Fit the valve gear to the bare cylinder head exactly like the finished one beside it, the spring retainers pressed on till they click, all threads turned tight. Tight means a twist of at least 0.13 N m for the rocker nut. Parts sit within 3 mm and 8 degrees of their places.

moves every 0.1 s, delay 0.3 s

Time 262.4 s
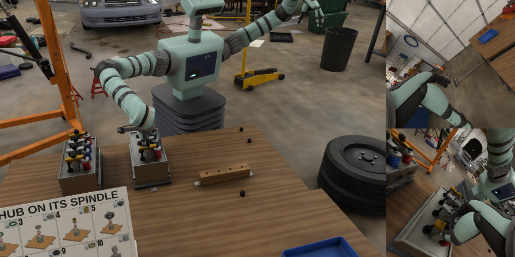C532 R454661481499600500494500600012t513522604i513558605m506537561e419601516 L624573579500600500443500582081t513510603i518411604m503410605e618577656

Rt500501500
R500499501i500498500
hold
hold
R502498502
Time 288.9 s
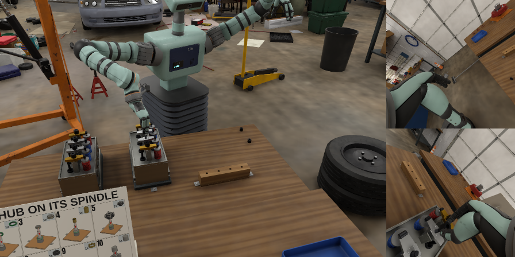C532 R452654494500600500549500413005t514526604i513551605m506538552e384595561 L602573612500600500443500582081t513510603i518411604m503410605e596577688

hold
R500501502
R500503502
R500503502
R500502502
R499503501
R499505501
R500506501
R500505501500501500500
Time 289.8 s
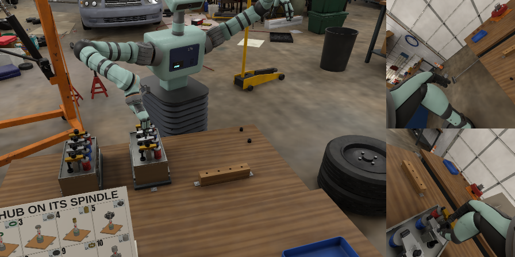C532 R452656495500600500549500413005t514526604i513551605m506538552e384595561 L602573612500600500443500582081t513510603i518411604m503410605e596577688

R500502501500507500500
R500500501500513500500
R500499501500515500500
R499499501500516500500
R499499501500515500500
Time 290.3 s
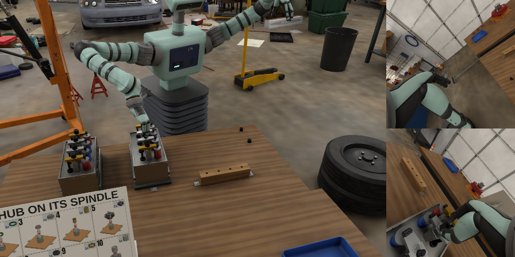C532 R452660495500600500545500411005t514526604i514551605m506538552e385596560 L602573613500600500443500582081t513510603i518411604m503410605e596577688

R499499501500514500500
R499499501500514500500
R499499501500514500500
R499500501500513500500
R499500501500513500500
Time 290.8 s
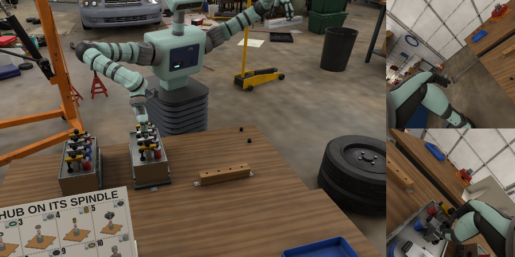C532 R451660495500600500518500402005t514526604i514551605m506538552e387596558 L602574613500600500443500582081t513510603i518411604m503410605e596577688

R499499501500515500500
R499499501500516500500
R499500501500510500500
hold
R499499501500501501500
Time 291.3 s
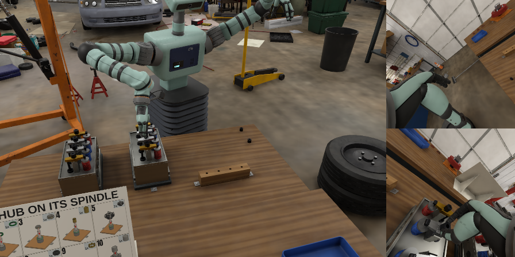C532 R451660495501600500491500400005t514526604i514551605m506538552e390596555 L602573613500600500443500582081t513510603i518411604m503410605e596577688

hold
hold
Rt501508498i501493498
Rt500503499i500498499
Rt500499500i500501500
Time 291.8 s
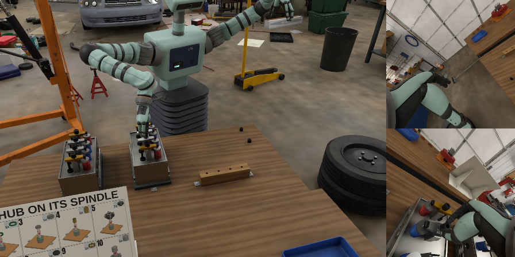C532 R451660495500600500481500402005t514526604i514551605m506538552e392597554 L602574613500600500443500582081t513510603i518411604m503410605e596577688

Rt500499500i500501500
Rt500498500i500502500
R500499501t500498500
hold
Ri500501500m500500501
R500498502i500502500m500499505
R501499506t499499500
R501499510i499502500m499500505
R494499509m499500505
R488499505i500497500
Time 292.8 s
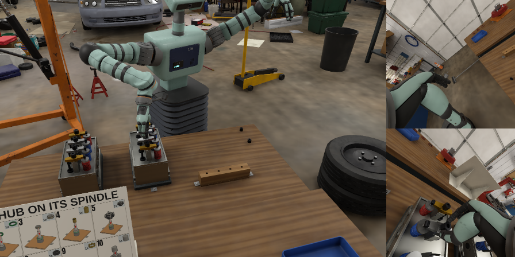C532 R451660495500600500481500402010t514523604i513555605m506537555e392597554 L602573613500600500443500582081t513510603i518411604m503410605e596577688

R489498494i500495499m500500502
R495498484m500500501
R511499485i500499500m500500501e515499489
R523499493e521497486
R520498507m500500501e512499492
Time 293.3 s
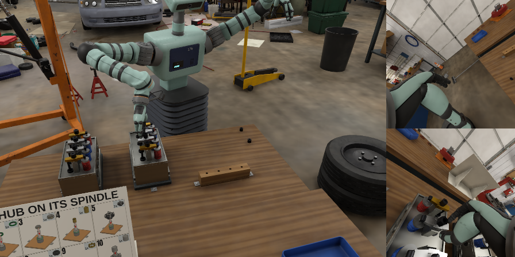C532 R448660495500600500481500402011t513522604i513557605m505537561e389596556 L602573613500600500443500582081t513510603i518411604m503410605e596577689

R509498517t506506500m500500501e500499500
R490499517
R476498509t501501500
R478499496
R490498485i500495499
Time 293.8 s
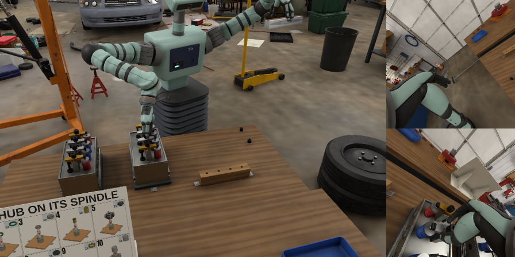C532 R455660496500600500481500402012t513522604i513556605m505536562e394596552 L603574612500600500443500582081t513510603i518411604m503410605e596577688

R510499485
R524500493
R521499507
R509498517t506506500
R490498516t502503500
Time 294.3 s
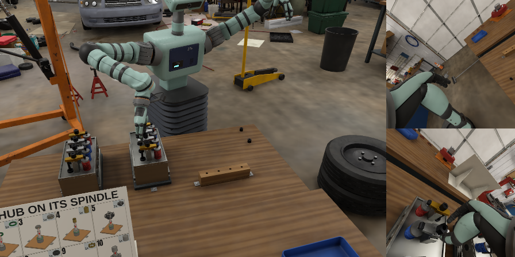C532 R451660493500600501481501402015t508519605i513556605m505536562e392596554 L602573613500600500443500582081t513510603i518411604m503410605e596577689

R476498509t500501500
R478499496i499499500
R490499485i499495499
R510499485i500498500
R524499493i500499500
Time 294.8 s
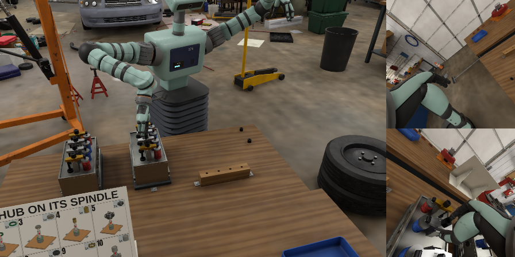C532 R449660497500600500481500402012t513523605i513559606m505536562e390596555 L603574612500600500443500582081t513510603i518411604m503410605e596577689

R521498507
R509498517t507506500
R490498517t503503500
R476498509t501501500
R478499496
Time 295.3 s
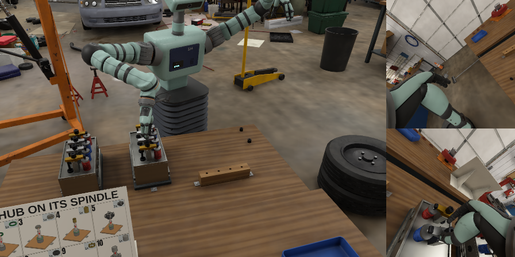C532 R455661495500600500481500402013t512521605i513556605m505536562e395597552 L603574612500600500443500582081t513510603i518411604m503410605e596577688

R490498485t499500500i500495499
R510498485
R524499493
R521499507
R509499517t507506499
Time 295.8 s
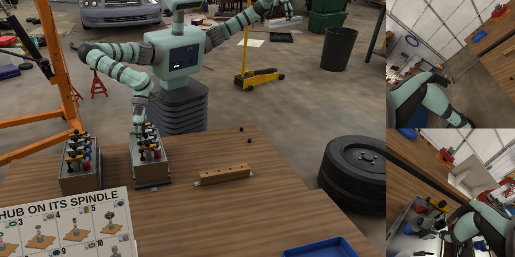C532 R448660493500600500481500402011t513522605i513556605m505536562e390596555 L602573613500600500443501582081t513510603i518411604m503410605e596577689

R490498517t503503499i500501500
R476498509t501501500
R478499496i499498500
R490498485i499494499
R509499485i500498500e517499488
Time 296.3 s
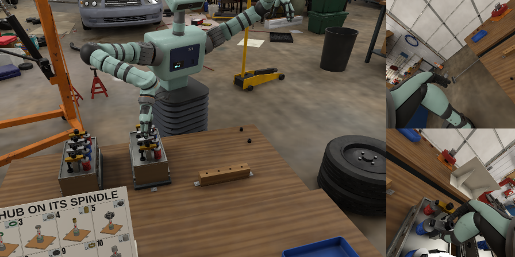C532 R452660497500600500482500402013t513523604i513561606m505536562e392596553 L603574612500600500443500582081t513510603i518411604m503410605e596577689

R524500493
R521498507
R509498517t506505499
R490498516
R476498509t500501500
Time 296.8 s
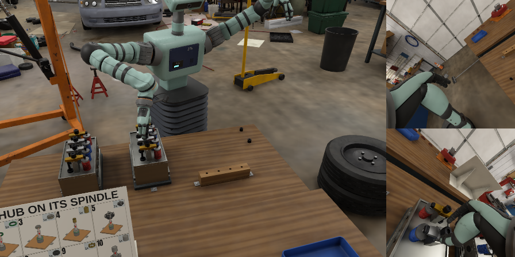C532 R454661493500600500481500402015t510519605i513557606m505536562e394596552 L602573613500600500443500582081t513510603i518411604m503410605e596577688

R478499496
R490499485t499500500i499495499
R510499485i500498499
R524499493i500499500
R521498507t503501500
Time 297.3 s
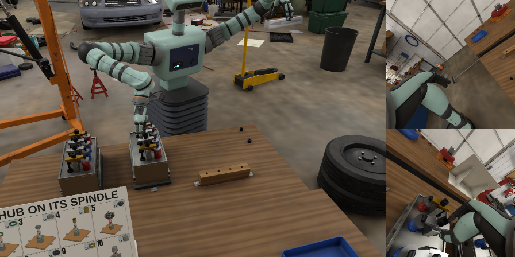C532 R448661495500600500481500402011t513523605i513557606m505536562e390596556 L602573613500600500443501582081t513510603i518411604m503410605e596577689

R509498517t507505500
R490498516t503503500
R476498509t501501500
R478499496
R490498485i500495499
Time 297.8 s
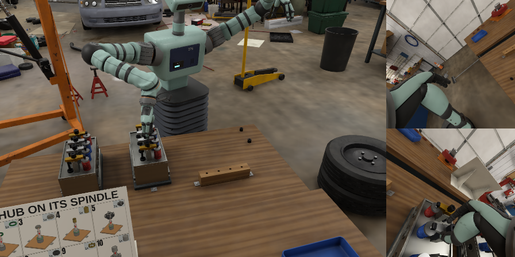C532 R455661497500600500481500402012t513522605i513556606m505536562e395596552 L603574612500600500443500582081t513510603i518411604m503410605e596577688

R510499485i500498499
R524500493
R521499507
R509498517i500501500
R490498517
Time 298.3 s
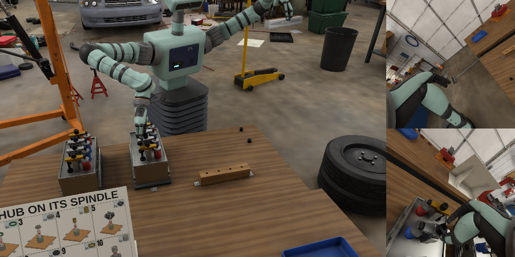C532 R451661493500600501481501402015t508519605i513556605m505536562e392596553 L602573613500600500443500582081t513510603i518411604m503410605e596577689

R476498510
R478499496
R490499485i499494500
R510499485i500498500
R524499492i500499500e520499486
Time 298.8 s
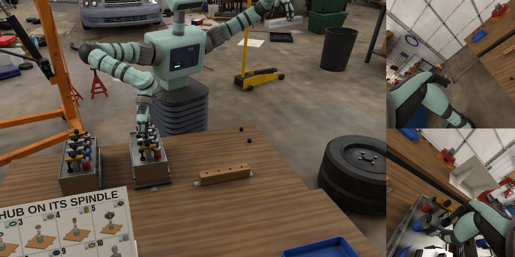C532 R449661497500600500481500402013t513522605i513560606m505536562e390596555 L603574612500600500443500582081t513510603i518411604m503410605e596577689

R521498506
R509498517t505506500
R490499517
R476498510t500501500
R478499496
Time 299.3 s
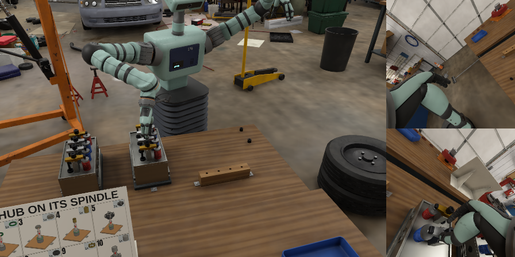C532 R455661494500600500481500402013t512521605i513556605m505536562e395596552 L603574612500600500443500582081t513510603i518411604m503410605e596577688

R487499485
R496498487
hold
hold
hold
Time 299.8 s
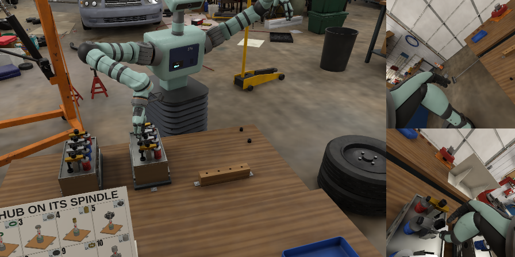C532 R447661494500600500481500402011t513523605i513557605m505536562e390596555 L602573613500600500443501582081t513510603i518411604m503410605e596577689

hold
hold
R513499498
R525499498
R521498508
